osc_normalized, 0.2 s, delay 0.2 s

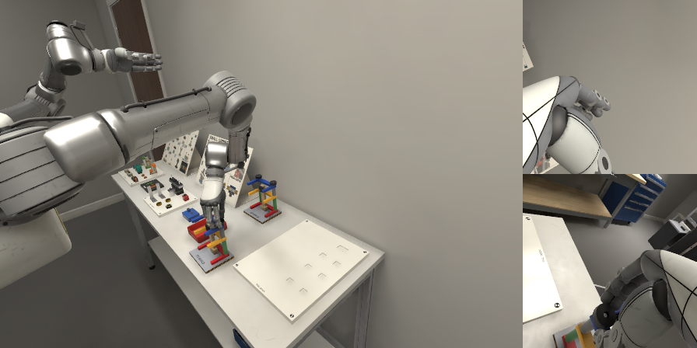R 525 -106 169, 0 0 -100, -92 -38 0, 34, tips 14 25 134, 25 75 136, 7 75 135, -11 44 71. L 582 134 694, 66 -75 -11, -74 -67 12, 104, tips 9 10 133, 25 -112 135, 7 -113 135, -11 -113 131. Base. Camera 8 -705 684, 72 55 -42, 57 -81 -9

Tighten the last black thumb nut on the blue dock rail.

[-0.001, -0.002, 0.001, 0.000, 0.000, 0.000, 0.59, -0.003, 0.013, 0.006, 0.000, -0.020, 0.000, 0.000, -0.021, 0.000, 0.000, 0.000, 0.000, 0.000, 0.000, 0.000, 0.000, 0.000, 0.000, -1.00, 0.000, 0.000, 0.000, 0.000, 0.000, 0.000, 0.000, 0.000, 0.000, 0.000, 0.000, 0.000, 0.000, 0.000, 0.000]
